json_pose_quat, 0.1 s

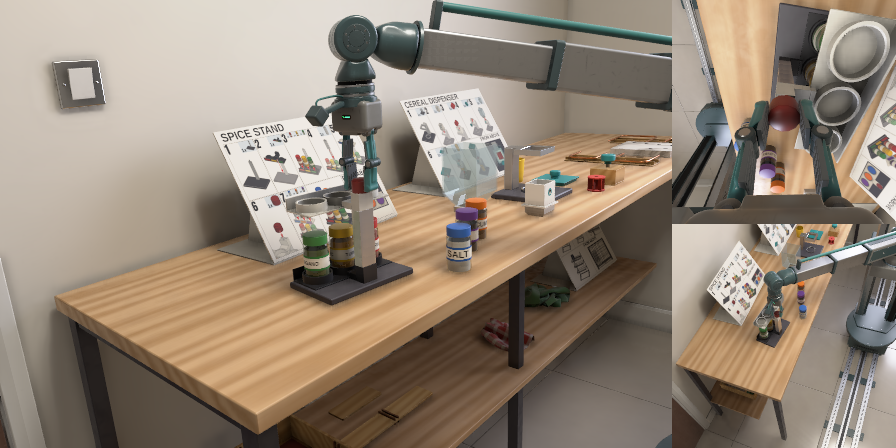R 723 -521 192, 0 0 -100, 4 -100 0, 30. Base. Camera 1442 120 391, -69 -67 -27, -68 73 -7
{"arm": {"position": [0.723, -0.521, 0.192], "rotation": [0.002, 1.000, 0.022, 0.000], "gripper": 0.030}, "base": [0.000, 0.000, 0.000]}

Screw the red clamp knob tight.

{"arm": {"position": [0.723, -0.521, 0.193], "rotation": [0.002, 1.000, 0.010, 0.000], "gripper": 0.020}}
